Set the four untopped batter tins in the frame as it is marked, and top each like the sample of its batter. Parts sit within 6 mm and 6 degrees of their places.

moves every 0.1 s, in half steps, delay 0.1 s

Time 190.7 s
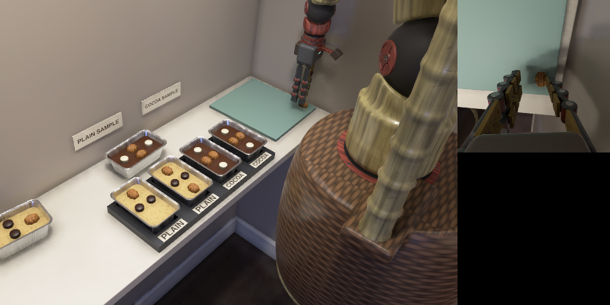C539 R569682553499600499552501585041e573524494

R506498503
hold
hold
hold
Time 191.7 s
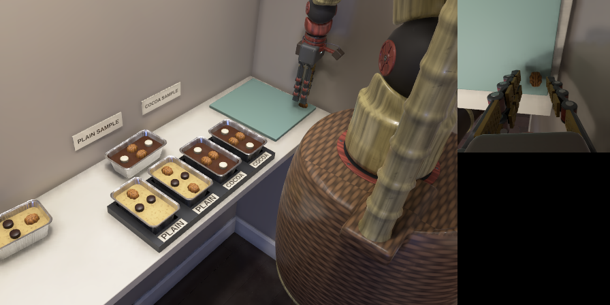C539 R570682554500600500552500586041e573525494

R500506497
R499514496500502500500
R499524496
R500524497
R501520496
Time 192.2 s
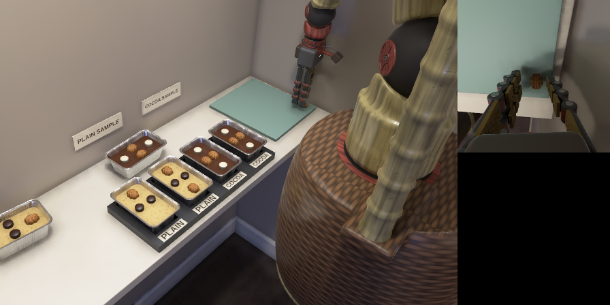C539 R569685554500600500552500585041e573528495

R501510496
hold
R500496497
R499496499500500500479
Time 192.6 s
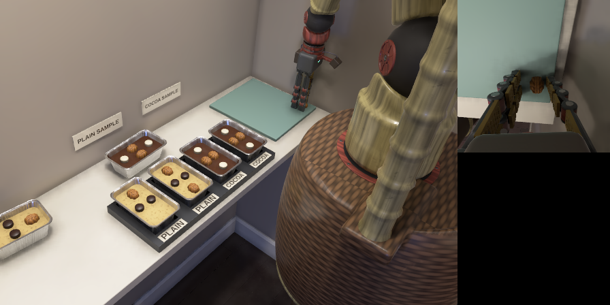C539 R569689553500600500552500585041e573530496

hold
hold
hold
hold
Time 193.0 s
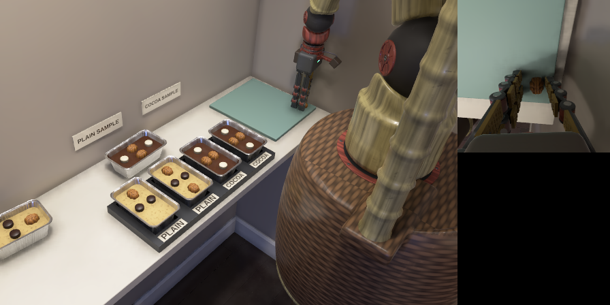C539 R569689554500600500552500585034e573530497

R501496496
hold
hold
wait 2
R500480497
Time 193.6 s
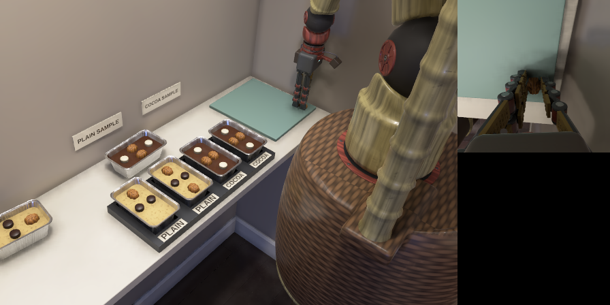C539 R569689553500600500552500585022e573530497

R499462496
R489436483
R475426460
R449440430500502500500
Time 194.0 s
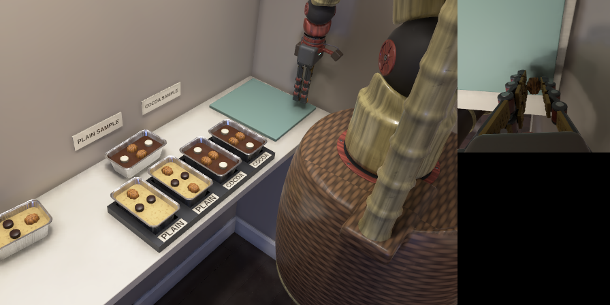C539 R568680552500600500552500585022e573525494

R428470403500504500500
R417488389
R415490390499504501500
R417490389499504501500
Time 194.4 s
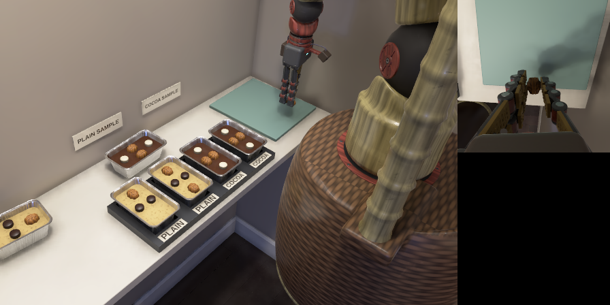C539 R553674532500600501554499584022e564513483

R418490387499504501500
R417490386499504501500
R415490387499504501500
R415492387499504501500
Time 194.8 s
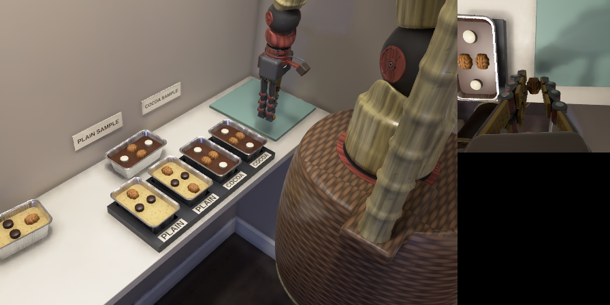C539 R535672509500600501557499582022e553506472

R415496387499504501500
R417498389497504503500
R417498389497504503500
R417498389
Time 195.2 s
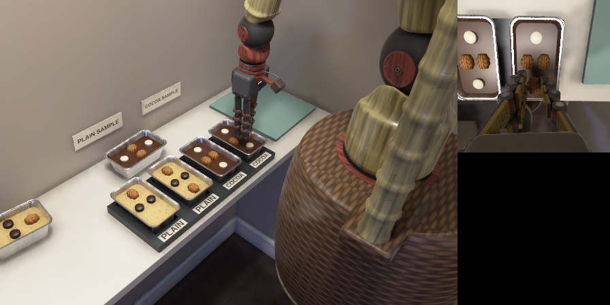C539 R518671487500600501559499581022e540503460

R415500387499504501500
R415500387
R418500387497504503500
R417500389497504503500
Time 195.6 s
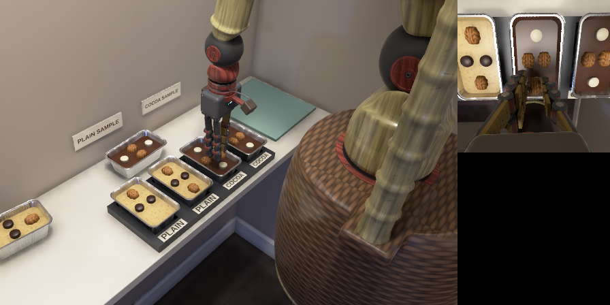C539 R500672463501600502561498579022e526502446

R415502390497504503500
R417504391496504501500
R418504393
R428504403499504501500
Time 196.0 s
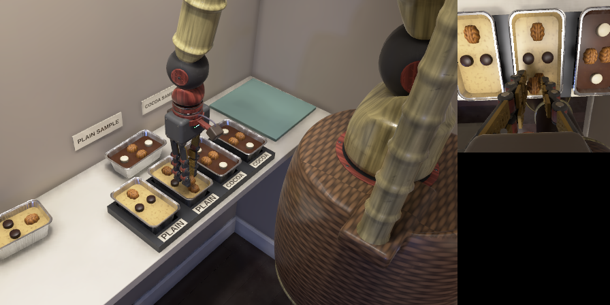C539 R483673441501600501564499577022e515504430

R439504417
R454502439497502503500
R467498457
R485498479
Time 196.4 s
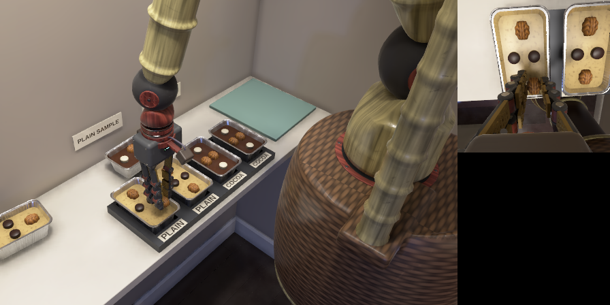C539 R471674425501600501565499576022e508506418

hold
hold
hold
hold
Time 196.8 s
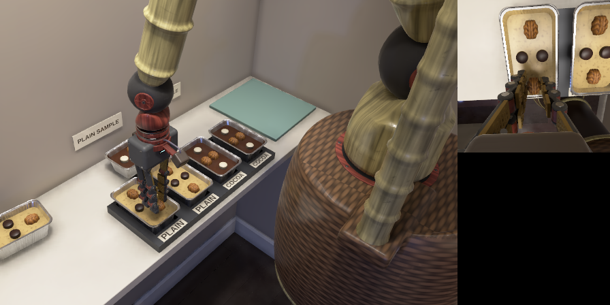C539 R469674423500600500565500576022e507507417

hold
hold
R503496503
hold
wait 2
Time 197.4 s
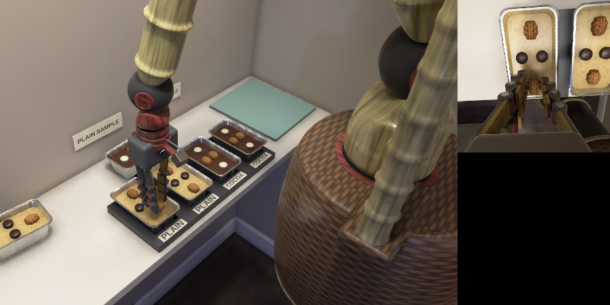C539 R469674423500600500565500576022e507507417

R504506499
R504516499
R504524499
R501524501
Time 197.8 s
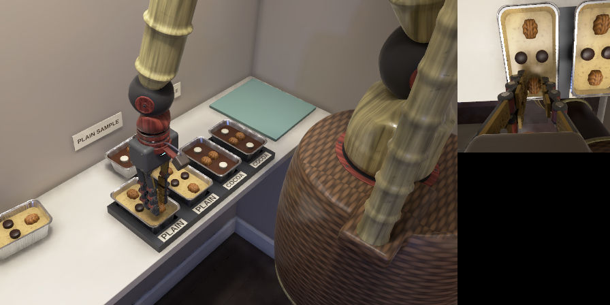C539 R469677423500600500565500576022e506508417

R503520500
R503510500500500500506
R503502500
hold
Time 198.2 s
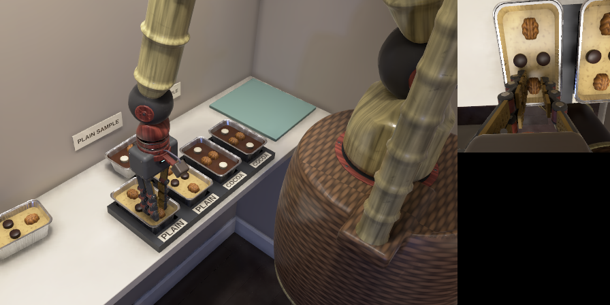C539 R469681423500600500565500576022e503512418

hold
hold
hold
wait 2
R503484500
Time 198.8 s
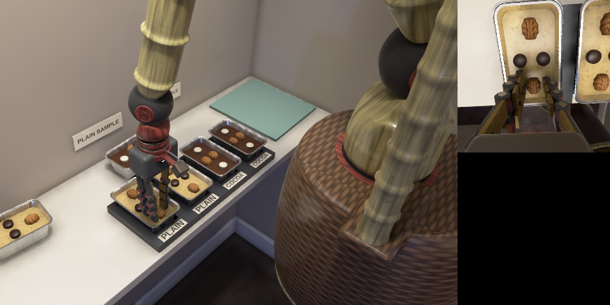C539 R469681423500600500565500576028e503512418

R503472500
R503462500
R504456504
R511444520
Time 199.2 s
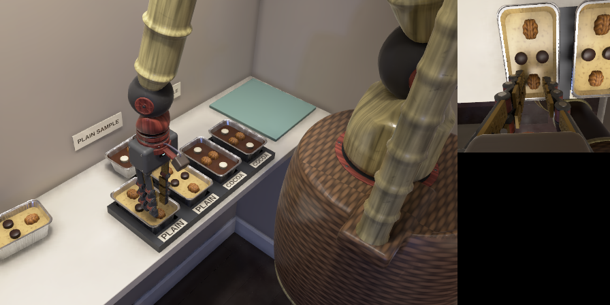C539 R469675423500600500565500576028e505509417

R518432541500500500540
R525420557500500500540
R527412563500498500540
R527408565500498500540
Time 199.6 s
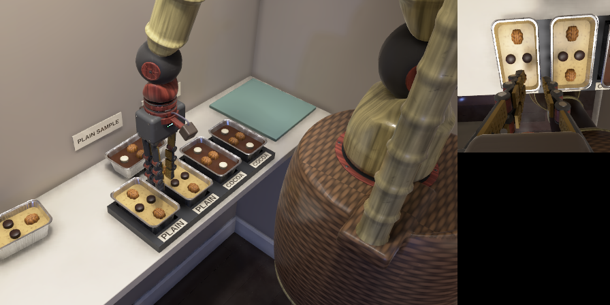C539 R473661432499600500565500576029e515498420

R529408564501498499540
R526408564501500499540
R526412561501500499540
R522428551501500499540
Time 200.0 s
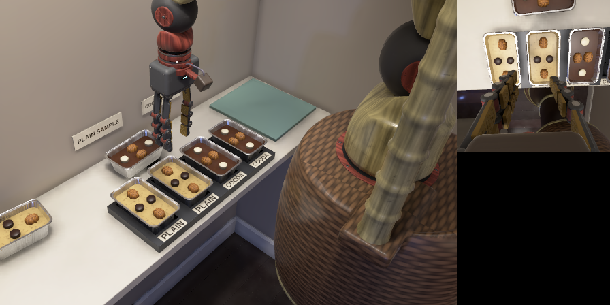C539 R478642445499600500564501577057e530486423

R516448537501498499540
R510474519500498497540
R504490507500500497540
R503498500501500499540
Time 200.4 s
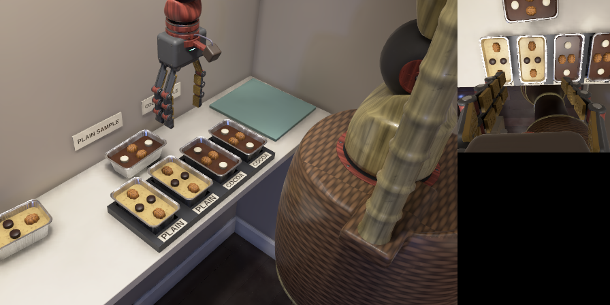C539 R481634452500600500563501577093e538481424

R503496500501500501535
R506496500500500500500
hold
hold
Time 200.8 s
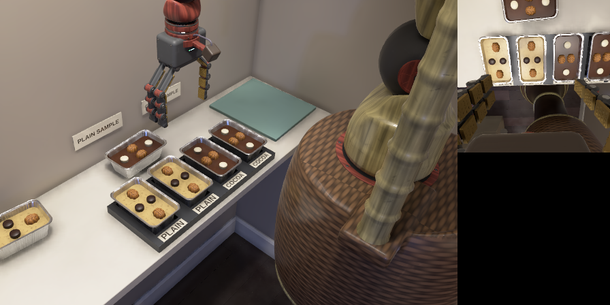C539 R481634452500600500563500577128e538481424

hold
hold
hold
hold
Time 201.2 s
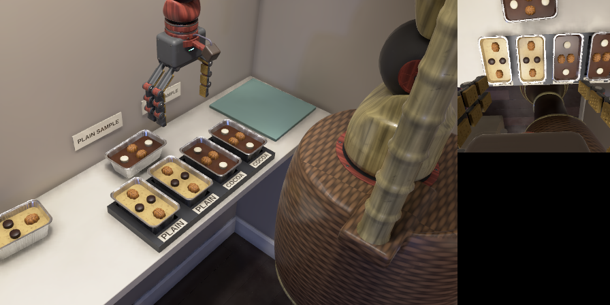C539 R481634452500600500563500577132e538481424

hold
hold
hold
hold
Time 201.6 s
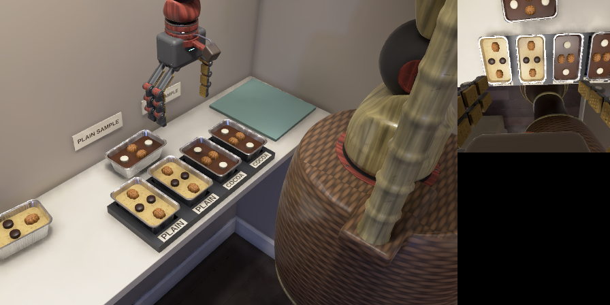C539 R481634452500600500563500577132e538481424

hold
hold
hold
hold
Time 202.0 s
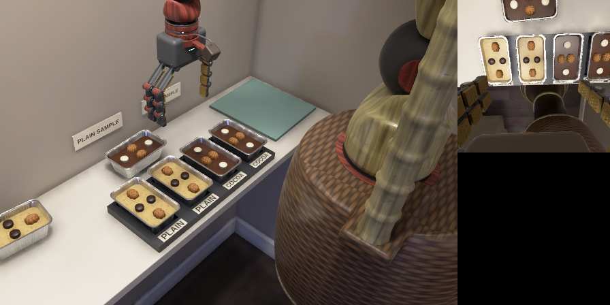C539 R481634452500600500563500577132e538481424

done
